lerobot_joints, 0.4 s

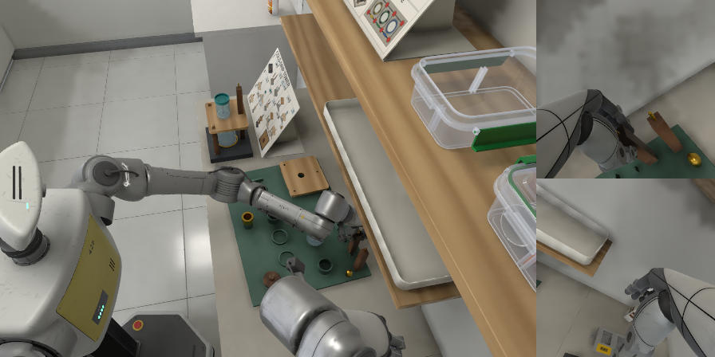R joints 93 58 -48 87 -106 96 -135, 658 -171 529, 0 0 -100, 100 0 0, 104, tips 9 -10 133, 25 112 135, 7 113 135, -11 113 131. L joints 48 31 -38 76 22 -74 53, 814 261 133, 3 1 -100, -97 -26 -3, 17, tips 16 -33 134, 25 -67 135, 6 -66 135, -11 -46 60. Torso joints 797. Base. Camera 510 -342 1200, 1 62 -78, 100 -1 0
{"right_j1.pos": 92.6, "right_j2.pos": 58.3, "right_j3.pos": -47.7, "right_j4.pos": 87.3, "right_j5.pos": -106.3, "right_j6.pos": 96.3, "right_j7.pos": -134.6, "right_grip.pos": 100, "right_thumb_x.pos": 8.8, "right_thumb_y.pos": -9.9, "right_thumb_z.pos": 133.1, "right_index_x.pos": 24.9, "right_index_y.pos": 112.2, "right_index_z.pos": 134.9, "right_middle_x.pos": 6.5, "right_middle_y.pos": 112.7, "right_middle_z.pos": 135.3, "right_ring_x.pos": -11.4, "right_ring_y.pos": 113.1, "right_ring_z.pos": 131.3, "left_j1.pos": 48.4, "left_j2.pos": 31.2, "left_j3.pos": -37.8, "left_j4.pos": 75.9, "left_j5.pos": 22.0, "left_j6.pos": -74.3, "left_j7.pos": 53.4, "left_grip.pos": 16, "left_thumb_x.pos": 15.7, "left_thumb_y.pos": -33.3, "left_thumb_z.pos": 134.0, "left_index_x.pos": 25.0, "left_index_y.pos": -66.6, "left_index_z.pos": 135.3, "left_middle_x.pos": 6.5, "left_middle_y.pos": -66.2, "left_middle_z.pos": 135.3, "left_ring_x.pos": -10.7, "left_ring_y.pos": -46.2, "left_ring_z.pos": 60.3, "t1.pos": 797.1, "forward.pos": 0.0, "left.pos": 0.0, "turn_left.pos": 0.0}

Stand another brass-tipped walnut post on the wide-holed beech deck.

{"right_j1.pos": 92.6, "right_j2.pos": 58.3, "right_j3.pos": -47.7, "right_j4.pos": 87.4, "right_j5.pos": -106.3, "right_j6.pos": 96.3, "right_j7.pos": -134.6, "right_grip.pos": 100, "right_thumb_x.pos": 8.8, "right_thumb_y.pos": -9.9, "right_thumb_z.pos": 133.1, "right_index_x.pos": 24.9, "right_index_y.pos": 112.2, "right_index_z.pos": 134.9, "right_middle_x.pos": 6.5, "right_middle_y.pos": 112.7, "right_middle_z.pos": 135.4, "right_ring_x.pos": -11.4, "right_ring_y.pos": 113.1, "right_ring_z.pos": 131.4, "left_j1.pos": 42.7, "left_j2.pos": 38.9, "left_j3.pos": -32.7, "left_j4.pos": 88.4, "left_j5.pos": 25.2, "left_j6.pos": -79.0, "left_j7.pos": 51.4, "left_grip.pos": 2, "left_thumb_x.pos": 17.6, "left_thumb_y.pos": -52.5, "left_thumb_z.pos": 128.1, "left_index_x.pos": 24.5, "left_index_y.pos": -57.8, "left_index_z.pos": 132.9, "left_middle_x.pos": 6.2, "left_middle_y.pos": -56.9, "left_middle_z.pos": 131.4, "left_ring_x.pos": -10.7, "left_ring_y.pos": -45.5, "left_ring_z.pos": 60.8, "t1.pos": 797.1, "forward.pos": -0.1, "left.pos": 0.2, "turn_left.pos": 0.0}
